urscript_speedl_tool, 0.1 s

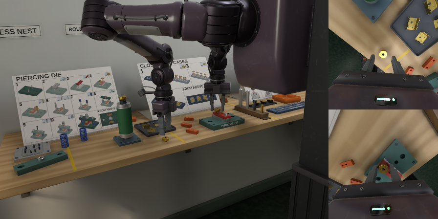R 225 335 1140, 0 100 0, 96 0 -29, 36. L -14 351 942, 0 100 0, 40 -1 92, 48. Base. Camera 399, -1 28 96, 100 5 0

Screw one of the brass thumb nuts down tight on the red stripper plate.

speedl(in_tool([0.000, 0.000, 0.000, 0.00, 0.00, 0.00]), a=5) # right
rq_move(255) # right
speedl(in_tool([0.000, 0.000, 0.000, 0.00, 0.00, 0.00]), a=5) # left
rq_move(143) # left
set_base([0.000, 0.000, 0.00])
